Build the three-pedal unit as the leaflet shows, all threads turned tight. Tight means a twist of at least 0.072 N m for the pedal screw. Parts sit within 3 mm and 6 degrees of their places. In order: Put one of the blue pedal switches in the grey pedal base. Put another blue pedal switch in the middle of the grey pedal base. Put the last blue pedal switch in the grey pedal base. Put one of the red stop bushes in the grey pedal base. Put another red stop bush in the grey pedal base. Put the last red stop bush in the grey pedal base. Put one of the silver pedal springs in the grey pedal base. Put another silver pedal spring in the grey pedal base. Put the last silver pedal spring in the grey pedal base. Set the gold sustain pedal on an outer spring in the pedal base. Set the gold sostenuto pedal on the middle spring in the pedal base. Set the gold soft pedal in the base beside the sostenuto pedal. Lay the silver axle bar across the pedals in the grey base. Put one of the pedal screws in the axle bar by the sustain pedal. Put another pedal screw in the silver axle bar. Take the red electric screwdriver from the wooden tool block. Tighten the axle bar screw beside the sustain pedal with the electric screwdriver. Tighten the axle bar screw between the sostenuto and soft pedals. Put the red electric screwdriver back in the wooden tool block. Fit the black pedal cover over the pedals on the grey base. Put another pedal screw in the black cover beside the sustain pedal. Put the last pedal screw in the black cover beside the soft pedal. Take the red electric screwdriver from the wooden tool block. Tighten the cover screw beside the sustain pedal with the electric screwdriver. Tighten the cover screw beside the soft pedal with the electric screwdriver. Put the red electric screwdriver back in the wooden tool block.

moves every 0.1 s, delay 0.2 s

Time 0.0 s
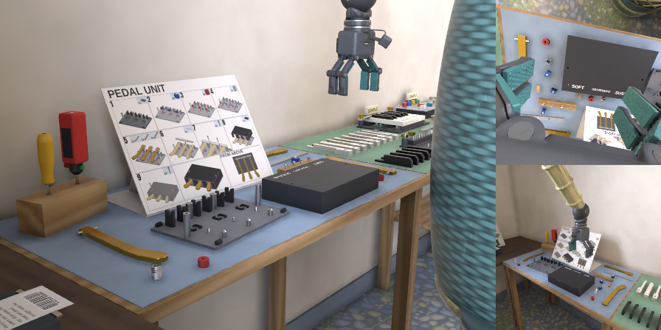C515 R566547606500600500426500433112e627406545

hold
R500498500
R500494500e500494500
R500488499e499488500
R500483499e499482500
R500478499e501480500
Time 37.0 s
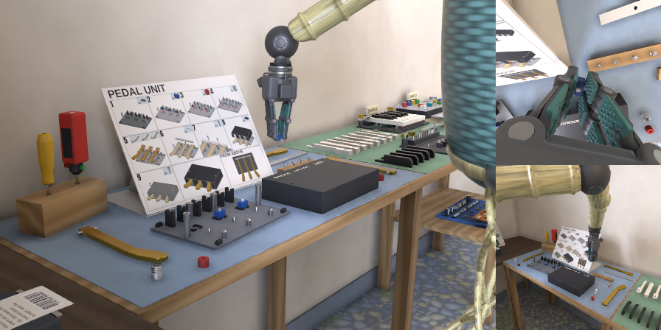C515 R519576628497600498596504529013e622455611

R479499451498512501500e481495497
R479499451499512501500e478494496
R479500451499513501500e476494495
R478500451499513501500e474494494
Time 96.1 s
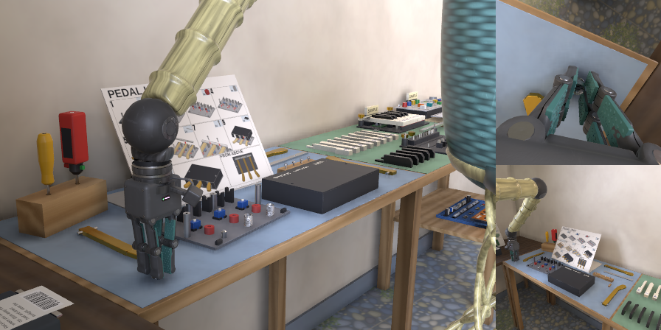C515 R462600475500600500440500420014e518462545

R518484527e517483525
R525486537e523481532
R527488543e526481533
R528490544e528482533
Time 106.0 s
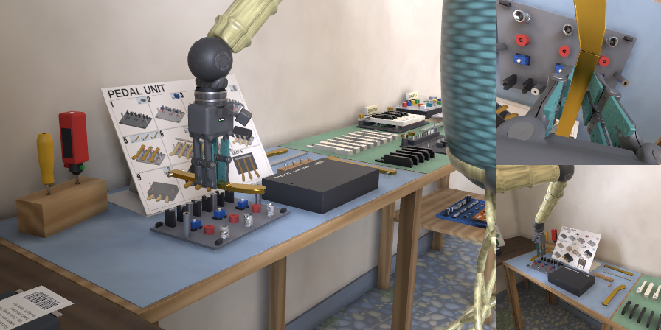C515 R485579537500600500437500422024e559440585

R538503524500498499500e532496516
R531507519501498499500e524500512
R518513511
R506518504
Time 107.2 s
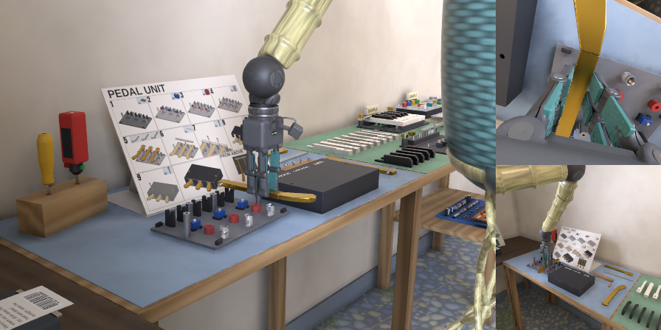C515 R509590551500600501440501420024e575442595

hold
R499498499
hold
R500499499
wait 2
R499500500
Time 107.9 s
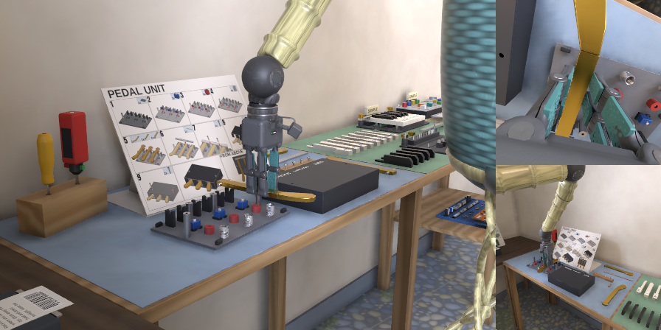C515 R508589551500600501440501420024e575442595

R499502500
R499503500499500500500e501506502
R500504500e504507504
R500504500e501506502
R500504500e497504499
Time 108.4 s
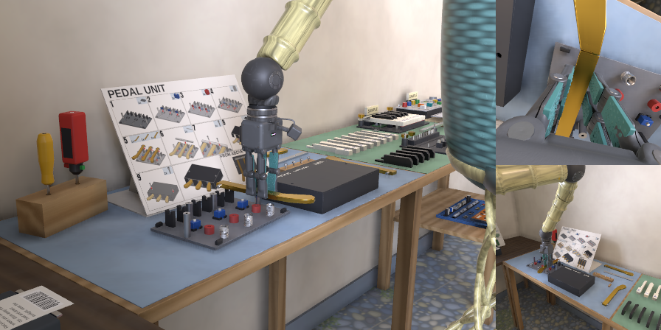C515 R508590551500600500440500420024e575443595

R500504499
R500504499
R500504500
R500504500
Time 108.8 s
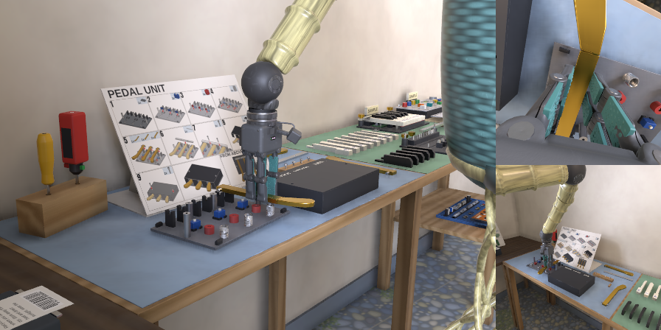C515 R508592551500600500440500420024e575445596

R500503500
hold
hold
R500499500
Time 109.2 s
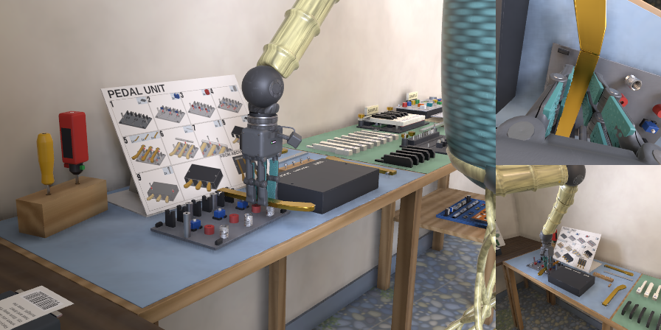C515 R508594551500600500440500420024e574446596

hold
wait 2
R500500499500500500510
R500500499500500500509
hold
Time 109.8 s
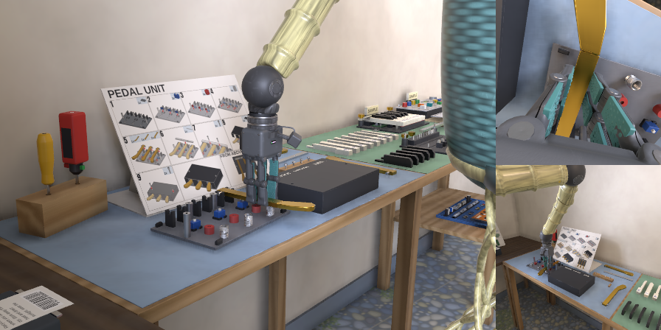C515 R508594551500600500440500420024e574446596

hold
R500498500
R499494500
R499486500
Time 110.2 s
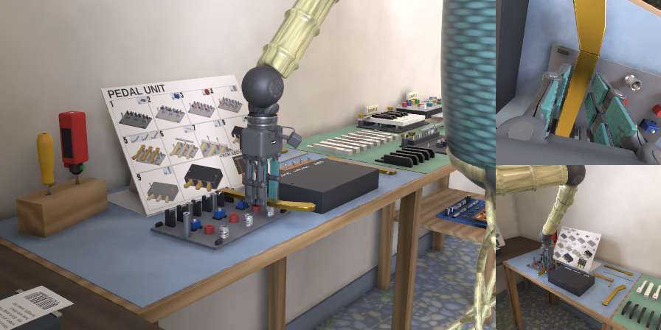C515 R508594551500600500440500420033e574446596

R500473500e512482502
R500461504500499500503e519475503
R501458515500494500503e525474504
R502461528500489500503e530478506
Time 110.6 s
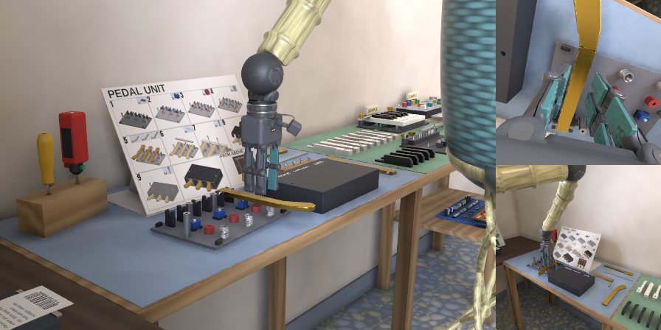C515 R508588551500600500440500420033e576442596

R504471538500486500500e535487510
R507482545500485500503e536496512
R510492550500484499500e535505513
R512497551500484500500
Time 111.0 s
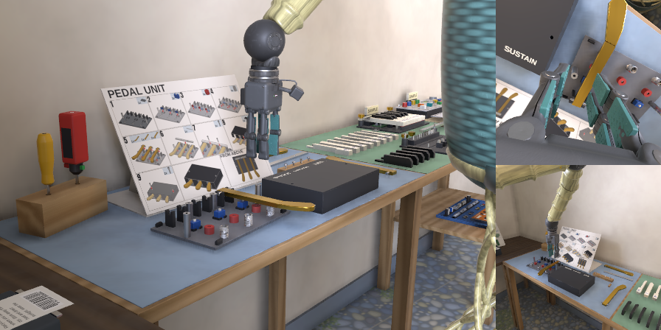C515 R509571565500600500455500411039e589432599

R513500550500485500500
R512500550501485500504e528509509
R512500550501484500500e526511508
R511500551501484500500e524511507
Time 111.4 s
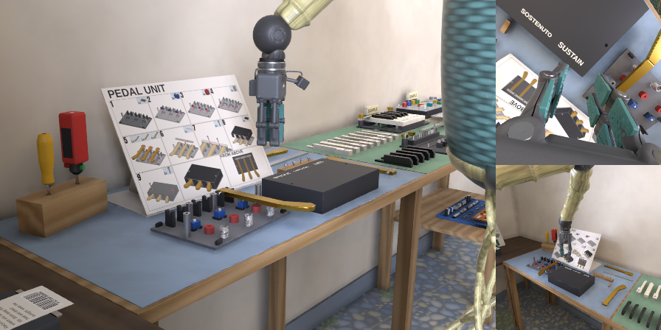C515 R515570587500600499477499403043e604435604

R508500551501484500500e520512506
R506500551501484500505e515512505
R503500551500485500500e510512504
R500499551500485500500e505512503
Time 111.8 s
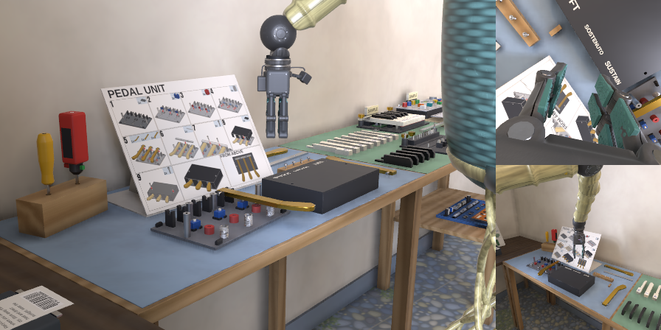C515 R519570609500600500501500400047e615440607

R497500551501484500500e500515503
R494500551501484500504e496515502
R492500551501484500500e491515501
R490499550501484501500e487517501
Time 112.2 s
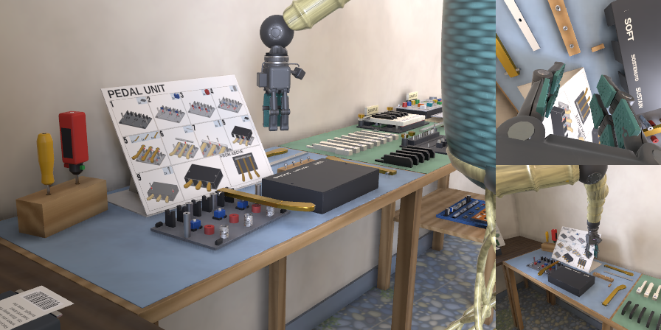C515 R519570632500600499525499403052e618446609

R489500550501485501500e484519500
R489500550501485500504e480522499
R489502550501484500500
R490506550501484501500
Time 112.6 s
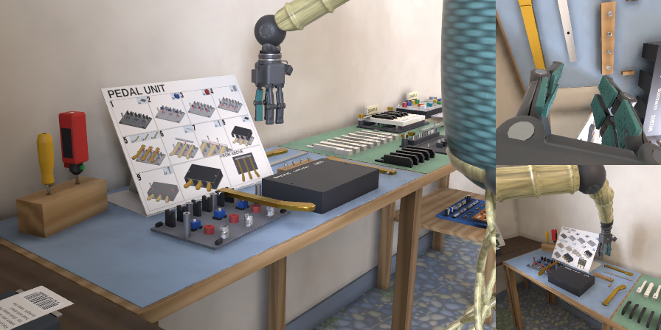C515 R515570655500600499546499411056e612454609

R493516546502484501500
R496525540502485500504
R498531529501488500500
R499533519501492500500
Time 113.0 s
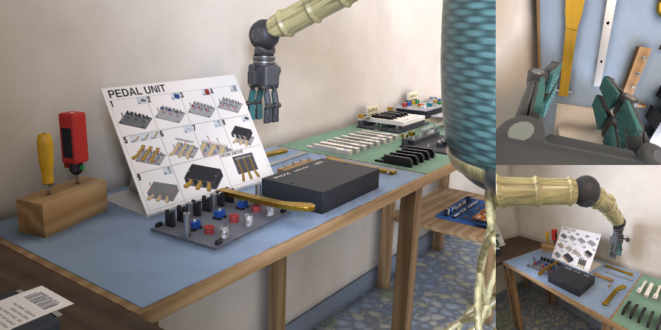C515 R513573674500600499564499423057e600467608

R499534508
R499532501
R499525498
R499516499
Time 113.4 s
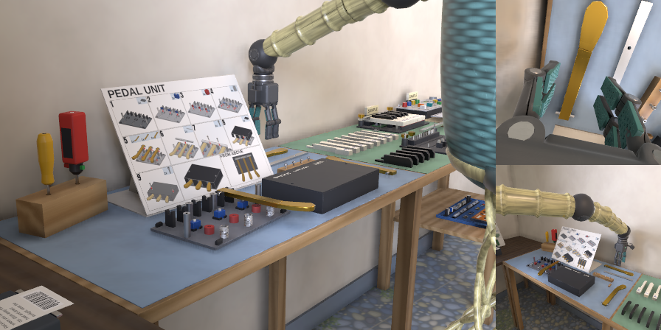C515 R512589683500600499573499432061e589483604

R499508499
hold
R500499499
hold
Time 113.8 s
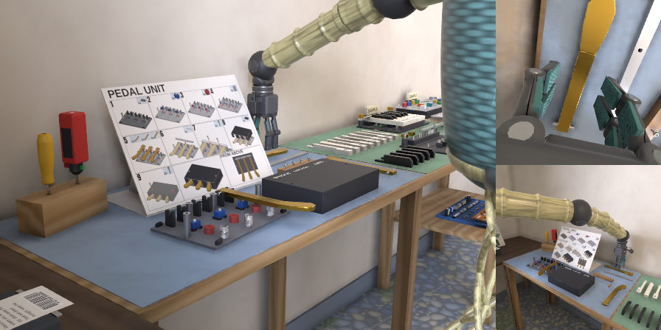C515 R512595683500600499573499432061e586489602

R500500499501500500489
R499503499
R499507498500500500479
R498511498e498514496
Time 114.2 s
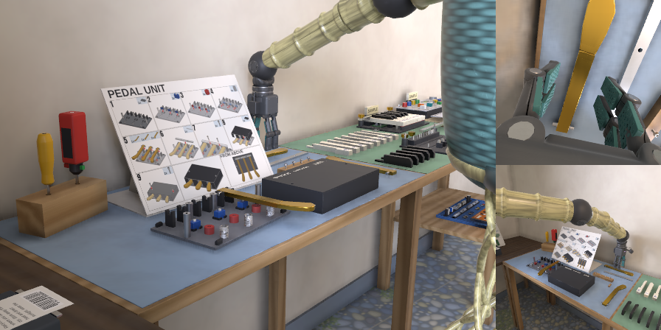C515 R512595683500600500573500432056e586488602

R499512498e497515497
R500511499e497510496
R500508499
R499504499
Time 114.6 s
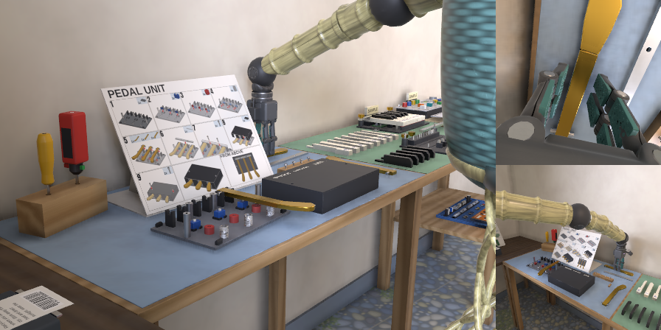C515 R512600683500600500573500432040e585493601

R499500500500500501497
hold
hold
R499499499500500500478
